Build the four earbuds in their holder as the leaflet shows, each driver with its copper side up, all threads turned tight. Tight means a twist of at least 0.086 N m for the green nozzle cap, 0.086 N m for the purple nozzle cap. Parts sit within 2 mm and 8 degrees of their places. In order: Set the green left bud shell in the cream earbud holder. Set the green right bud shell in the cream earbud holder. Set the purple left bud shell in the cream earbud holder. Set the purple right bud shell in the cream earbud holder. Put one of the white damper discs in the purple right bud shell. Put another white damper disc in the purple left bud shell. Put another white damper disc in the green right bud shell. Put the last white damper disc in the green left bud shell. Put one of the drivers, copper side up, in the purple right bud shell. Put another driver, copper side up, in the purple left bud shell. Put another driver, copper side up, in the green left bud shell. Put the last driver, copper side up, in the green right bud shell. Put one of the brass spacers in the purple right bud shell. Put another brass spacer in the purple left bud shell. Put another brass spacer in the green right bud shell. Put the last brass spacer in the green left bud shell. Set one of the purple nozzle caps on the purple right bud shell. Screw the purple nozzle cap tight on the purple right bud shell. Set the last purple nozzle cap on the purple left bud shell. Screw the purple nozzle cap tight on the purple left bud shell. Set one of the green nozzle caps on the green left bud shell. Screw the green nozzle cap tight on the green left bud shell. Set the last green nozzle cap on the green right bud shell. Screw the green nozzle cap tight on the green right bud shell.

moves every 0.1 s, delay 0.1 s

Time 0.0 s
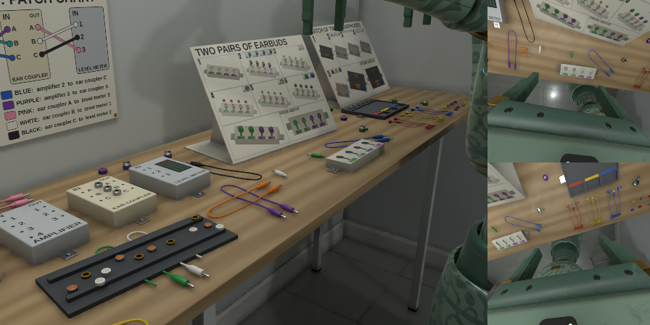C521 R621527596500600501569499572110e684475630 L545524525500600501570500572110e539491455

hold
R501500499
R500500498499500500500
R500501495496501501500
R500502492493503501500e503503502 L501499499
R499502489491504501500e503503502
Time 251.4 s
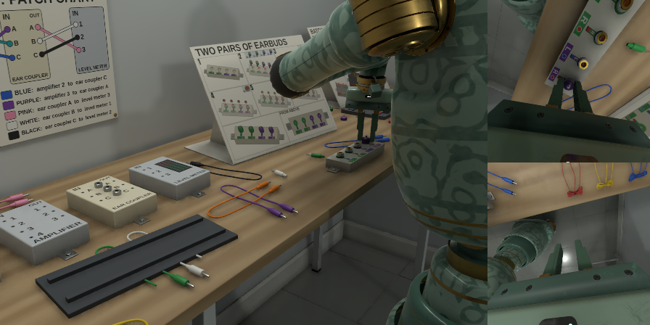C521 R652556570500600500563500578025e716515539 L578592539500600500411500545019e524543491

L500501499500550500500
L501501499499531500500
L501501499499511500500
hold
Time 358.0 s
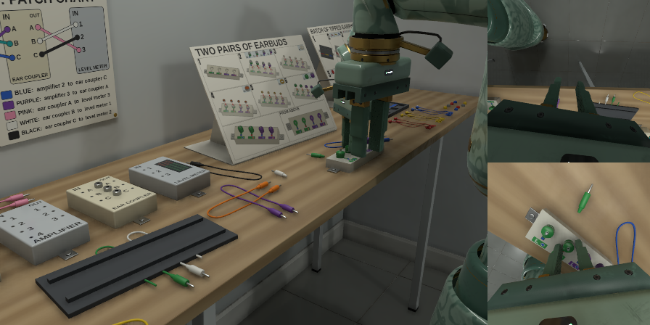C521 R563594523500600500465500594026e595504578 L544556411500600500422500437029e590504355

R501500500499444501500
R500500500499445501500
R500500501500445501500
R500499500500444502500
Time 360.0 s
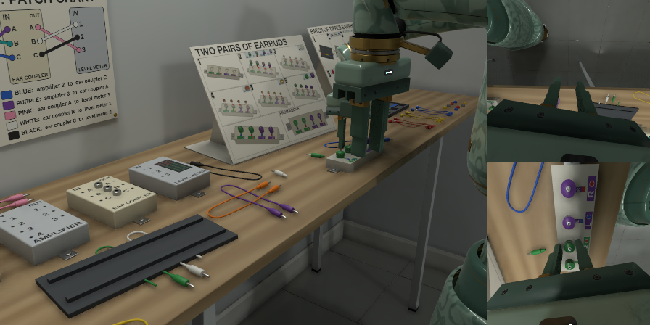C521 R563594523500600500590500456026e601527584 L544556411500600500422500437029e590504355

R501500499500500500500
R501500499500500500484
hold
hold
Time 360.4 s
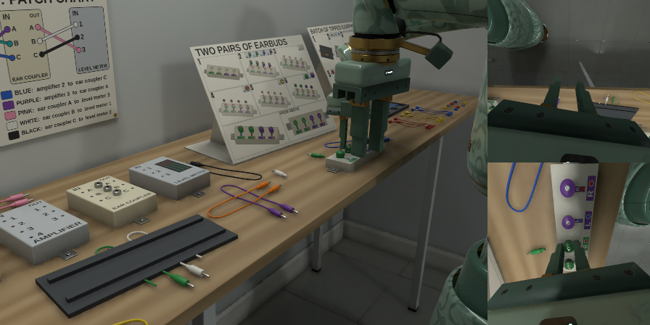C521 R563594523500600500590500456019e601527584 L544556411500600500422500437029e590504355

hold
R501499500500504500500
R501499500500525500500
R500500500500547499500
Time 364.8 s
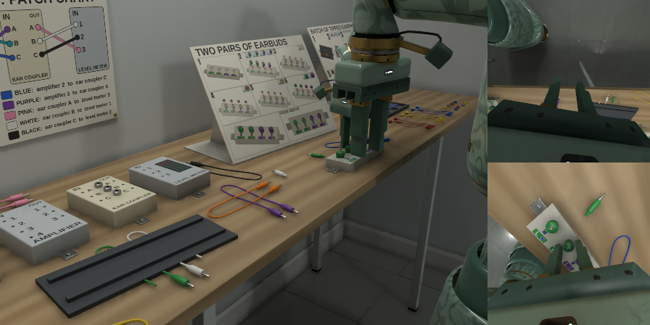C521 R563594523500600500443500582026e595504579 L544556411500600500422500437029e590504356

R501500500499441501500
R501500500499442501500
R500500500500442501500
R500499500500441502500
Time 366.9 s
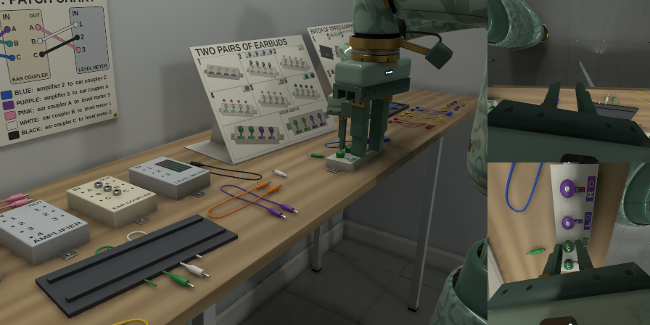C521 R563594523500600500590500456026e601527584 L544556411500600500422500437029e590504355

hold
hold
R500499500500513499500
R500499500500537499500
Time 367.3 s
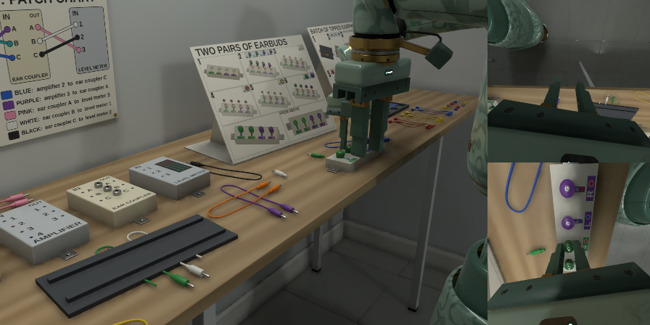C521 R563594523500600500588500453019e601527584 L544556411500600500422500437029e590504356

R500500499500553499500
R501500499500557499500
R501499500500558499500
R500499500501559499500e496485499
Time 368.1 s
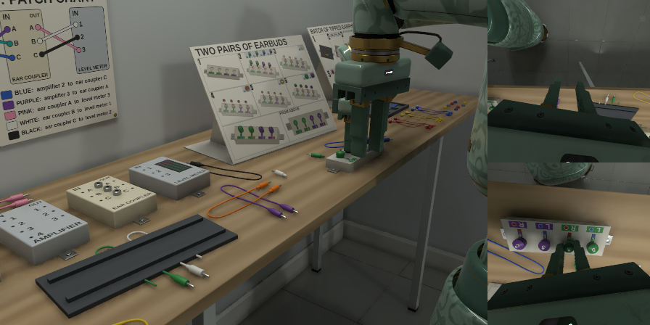C521 R563594523500600500454500411019e598518583 L544556411500600500422500437029e590504356

R500500500500559499500
R500500500500559498500
R500499500500558498500
R500499500501558499500
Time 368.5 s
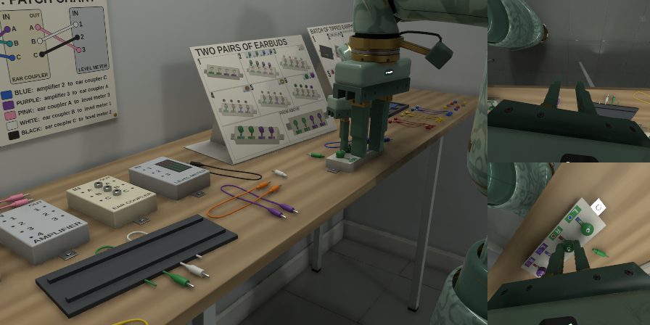C521 R563594523500600500402500481019e597513582 L544556411500600500422500437029e590504356

R501500500501559499500
R501500500500559499500
R501500500500559499500
R500500500500558499500
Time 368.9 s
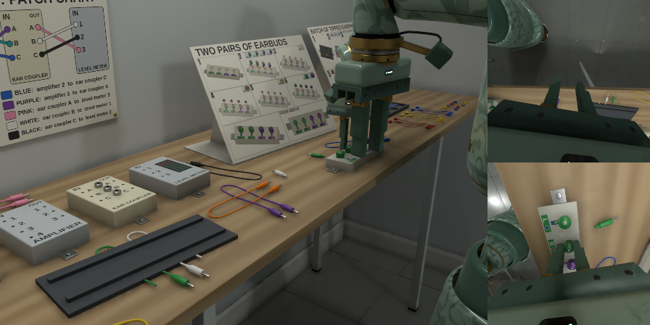C521 R563594523500600500431500572019e595506579 L544556411500600500422500437029e590504356

R500499500500558498500e497483492
R501500500500559499500
R501500500501559499500
R501500500500558499500
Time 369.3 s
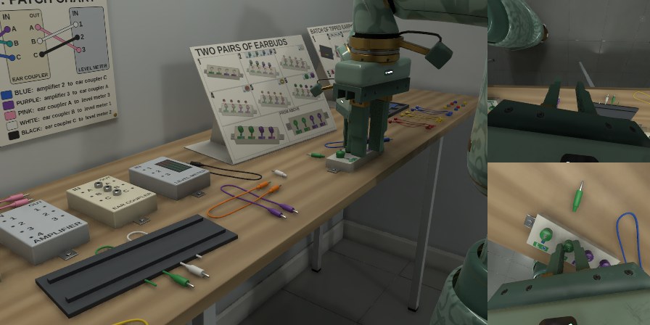C521 R563594523500600500502500600019e594501577 L544556411500600500422500437029e590504356

R501500500500558499500
R501500500501559499500
R501500500501546499500
R501500500500521499500
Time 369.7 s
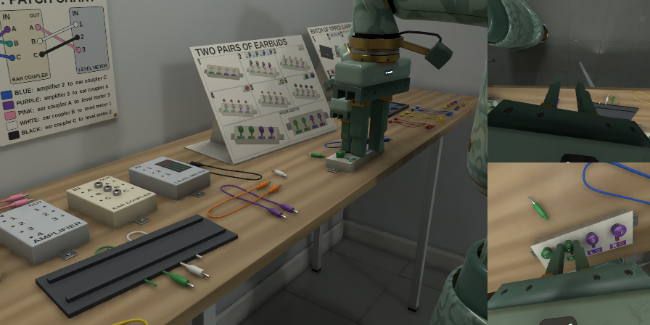C521 R563594523500600500579500561019e593494572 L544556411500600500422500437029e590504356

R501500500500505500500
hold
hold
hold
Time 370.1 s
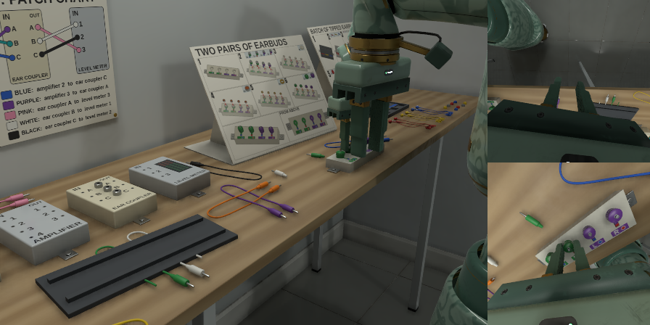C521 R563594523500600500589500545019e593493571 L544556411500600500422500437029e590504356

R500500500500500500510
R500500500499500500507
hold
hold
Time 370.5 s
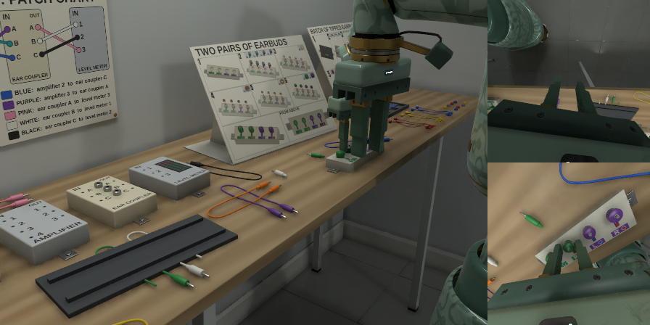C521 R563594523500600500589500545026e593493571 L544556411500600500422500437029e590504356

R501499500500486500500
R501499500500463501500
R500499500500447501500
R500500500500442501500
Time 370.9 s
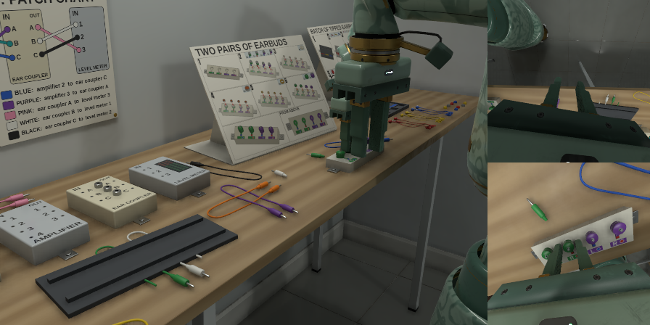C521 R563594523500600500567500574026e593495573 L544556411500600500422500437029e590504355

R500500500500441501500
R501500500500441501500
R500500500499442501500e502513507
R500500500499442501500
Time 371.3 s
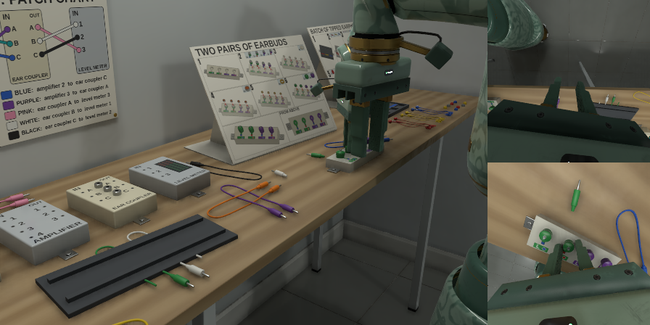C521 R563594523500600500484500599026e595502577 L544556411500600500422500437029e590504355

R500500500500441501500
R501499500500441501500
R501500500500442501500
R500500500499442502500
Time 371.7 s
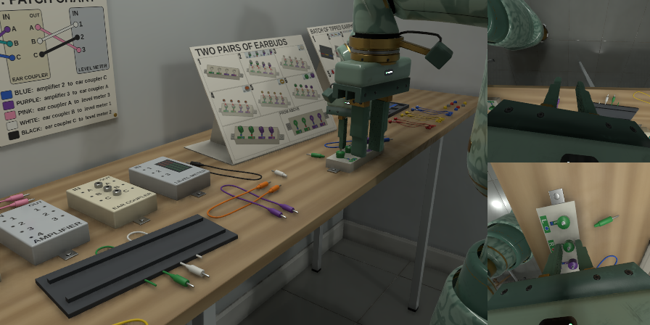C521 R563594523500600500413500550026e596508580 L544556411500600500422500437029e590504356

R500500500499441501500
R501500500500441501500e502509502
R501500500500442502500
R500500500500442502500
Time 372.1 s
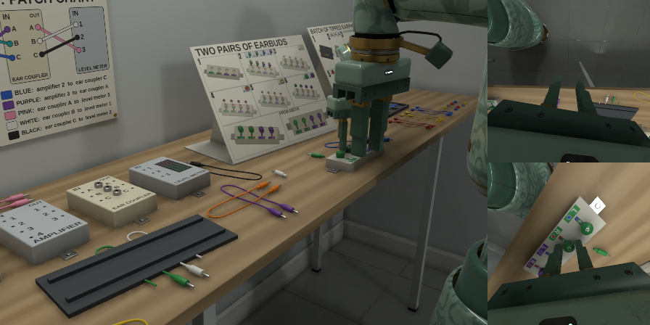C521 R563594523500600500407500463026e597514582 L544556411500600500422500437029e590504356

R500500500500441501500
R500499499500441501500
R501500499499442501500
R501500500499442501500
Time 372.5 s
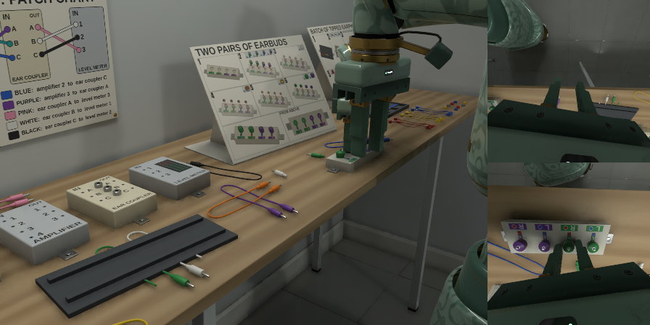C521 R563594523500600500470500405026e598519583 L544556411500600500422500437029e590504356

R500500500500442501500
R500500500500441502500
R500500500499441502500
R501500500500442501500
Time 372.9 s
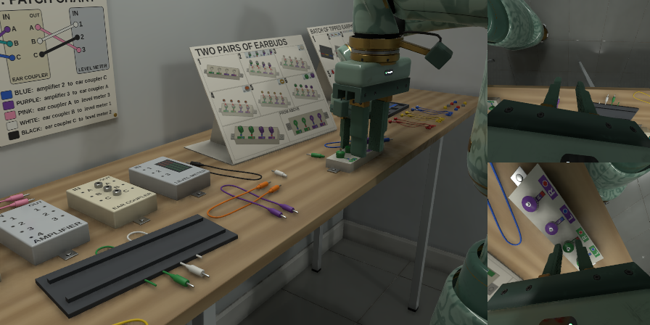C521 R563594523500600500556500417026e600524584 L544556411500600500422500437029e590504356

R501500500500455501500
R500499500500478500500
hold
hold
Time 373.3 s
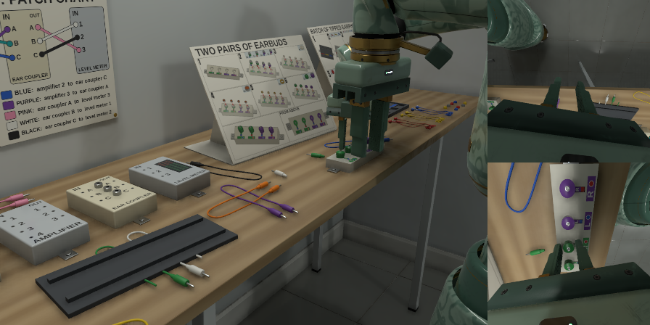C521 R563594523500600500590500456026e601528584 L544556411500600500422500437029e590504356

hold
hold
R500499500500500500484
hold
hold
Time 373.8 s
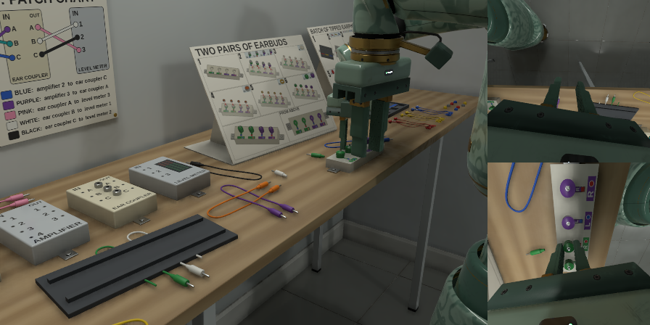C521 R563594523500600500590500456019e601527584 L544556411500600500422500437029e590504356

hold
R501500500500504500500
R501500500500525500500
R500500500500547500500
R500500500500557499500
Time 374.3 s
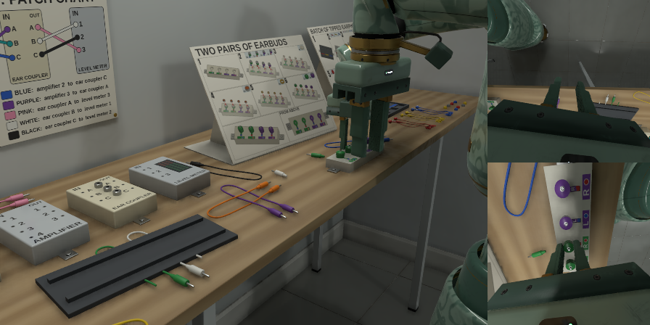C521 R563594523500600500575500434019e600526584 L544556411500600500422500437029e590504356

R500499500500558499500
R500499500500558499500
R500500500500559499500
R501500500501559499500e496485498
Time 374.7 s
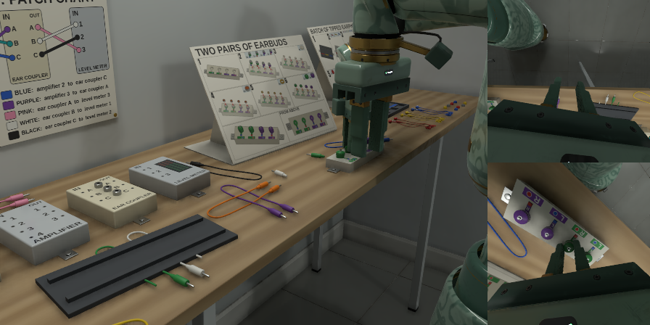C521 R563594523500600500508500400019e599522584 L544556411500600500422500437029e590504356

R501499500501559499500
R501500500500559498500
R501500500500558498500
R500500500500558499500
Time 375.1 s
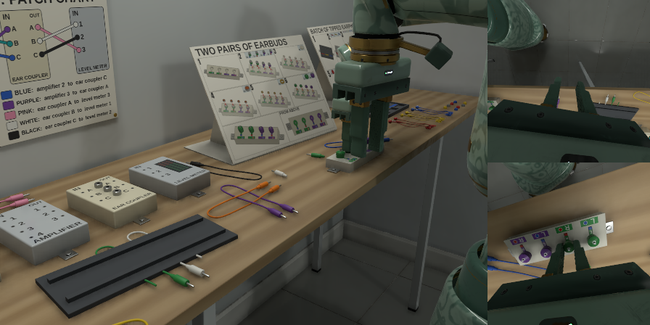C521 R563594523500600500427500432019e598516583 L544556411500600500422500437029e590504356

R500500500501559499500
R500500500501559499500
R501500500500559499500
R501500500500559499500
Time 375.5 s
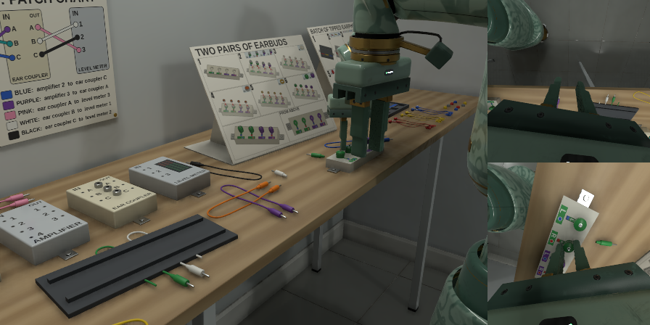C521 R563594523500600500401500514019e596511581 L544556411500600500422500437029e590504356

R501500500500558499500
R501500500500558498500
R500500500500559498500
R500500500500560499500
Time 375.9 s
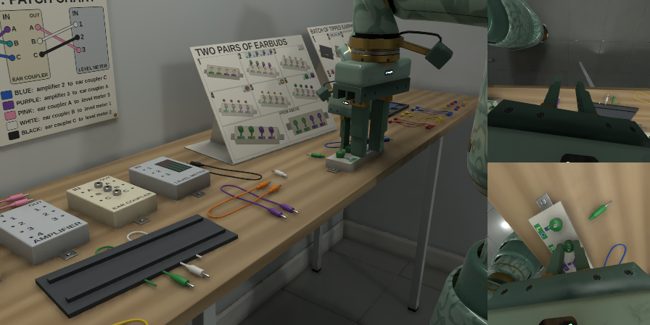C521 R563594523500600500458500591019e595504578 L544556411500600500422500437029e590504356

R500500500500560499500
R500500500500559499500
R501500500501559499500
R501500500501559499500e497481487
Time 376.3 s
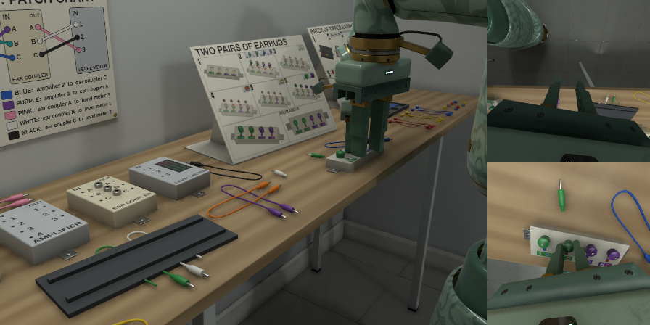C521 R563594523500600500534500594019e594500576 L544556411500600500422500437029e590504356

R501500500500555499500
R500500500500535500500
R500500500501513500500
hold
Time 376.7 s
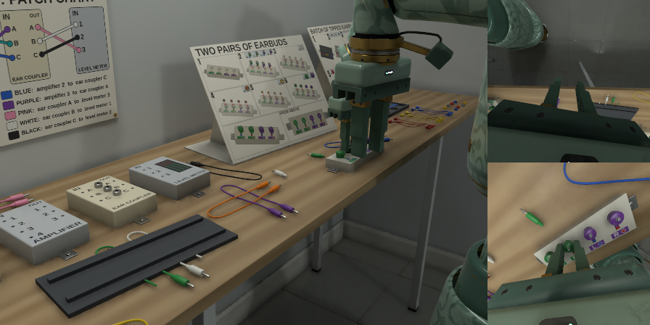C521 R563594523500600500589500546020e593493571 L544556411500600500422500437029e590504356

hold
R500500500500500500510
hold
hold
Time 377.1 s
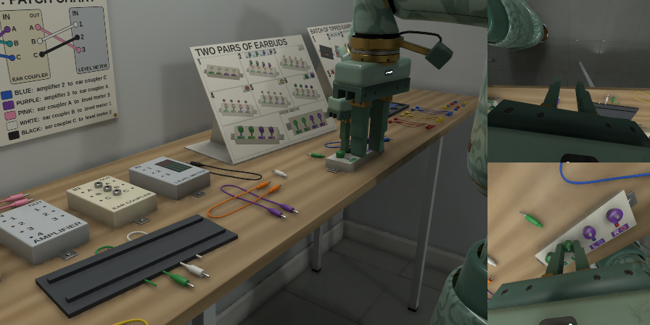C521 R563594523500600500589500546022e593493571 L544556411500600500422500437029e590504356

hold
hold
hold
R501487500
R501472500500498500521
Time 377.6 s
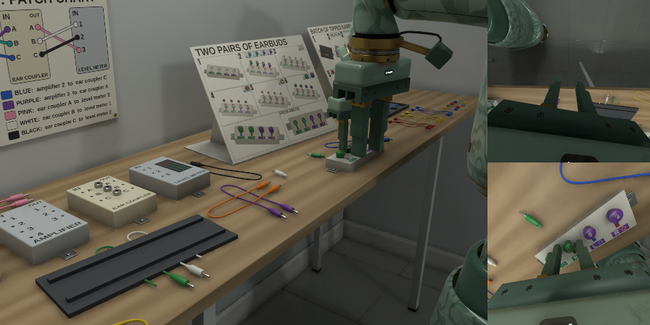C521 R563594523500600500589500545029e593493571 L544556411500600500422500437029e590504356

R504461497499489500500
R509456494500478500500
R517455489500472500500
R523457484500470500500
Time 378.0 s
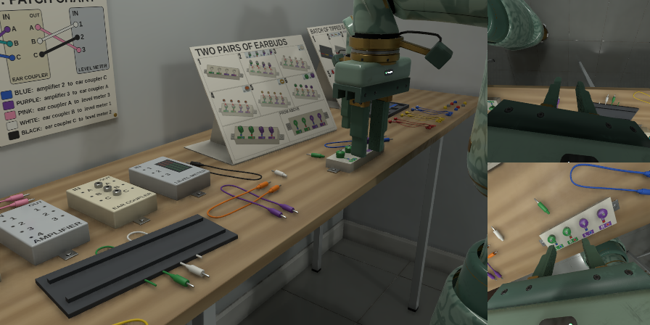C521 R565576521499600500577500564050e597484573 L544556411500600500422500437029e590504355

R524464483500472500500
R521473485500477500500
R513485491500487499500
R504495497
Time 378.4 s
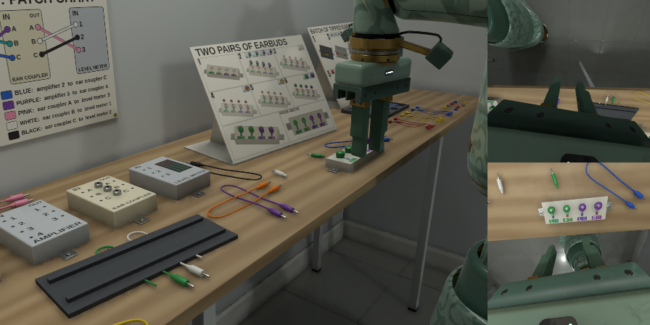C521 R574562514499600500548501588050e601475574 L544556411500600500422500437029e590504356

hold
hold
hold
hold
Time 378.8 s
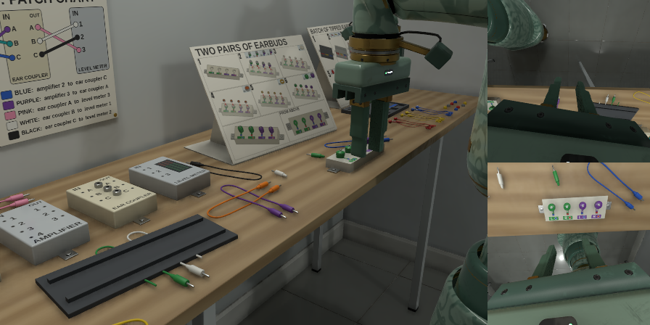C521 R574562514500600500547500588050e601475574 L544556411500600500422500437029e590504356

hold
hold
hold
hold
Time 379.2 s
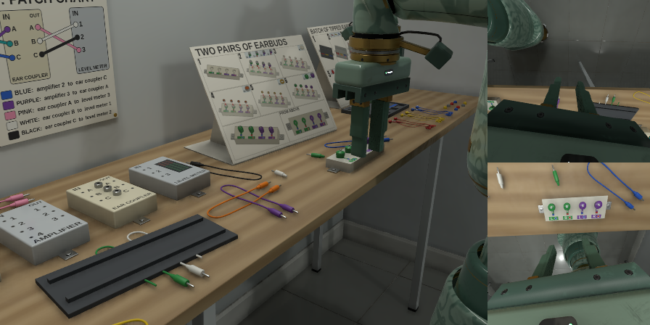C521 R574562514500600500547500588050e601475574 L544556411500600500422500437029e590504356

hold
hold
hold
hold
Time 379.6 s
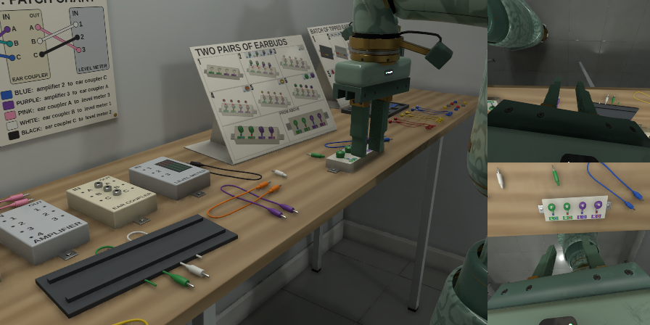C521 R574562514500600500547500588050e601475574 L544556411500600500422500437029e590504356

done
